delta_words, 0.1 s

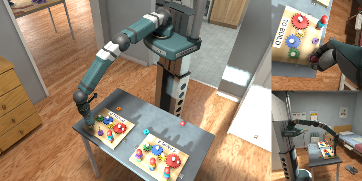R -302 918 749, -27 80 54, 36 60 -71, 26, tips 15 25 124, 21 66 125, 4 66 125. Base. Camera 1020, -1 67 74, 100 2 0

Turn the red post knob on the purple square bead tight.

R left 1 near 1 tipnear 1 cw 30 close 15t502510498i500497499m500497499 B500500500
